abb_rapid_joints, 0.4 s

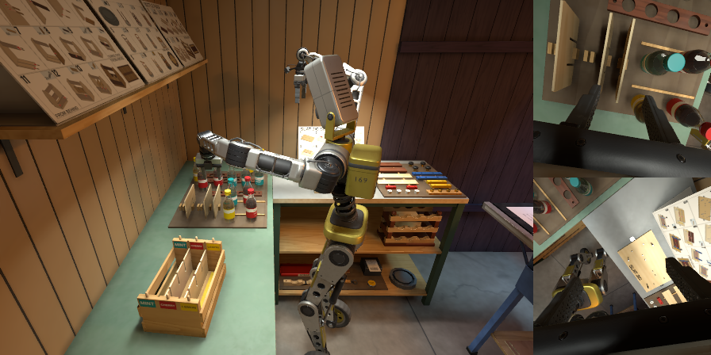R joints 6 138 21 89 -38 111 -164, 301 -356 510, 0 0 -100, 0 -100 0, 110. L joints 106 20 -112 62 -61 72 -34, 582 94 219, 8 -23 -97, -94 -34 0, 56. Torso joints 470. Base. Camera -98 1128 826, 33 -83 -45, -93 -37 0
T_ROB_R: MoveAbsJ [6.2,138.4,20.9,88.7,-38.3,110.7,-164.5], vmax, fine, tool0;
T_ROB_R: g_MoveTo 110.0;
T_ROB_L: MoveAbsJ [106.1,19.6,-111.5,61.7,-60.9,71.8,-33.6], vmax, fine, tool0;
T_ROB_L: g_MoveTo 55.6;
Set_torso [470.1];
Set_base [0.0,0.0,0.0];

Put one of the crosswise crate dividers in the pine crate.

T_ROB_L: MoveAbsJ [103.7,10.0,-110.1,51.4,-60.6,72.8,-32.9], vmax, fine, tool0;
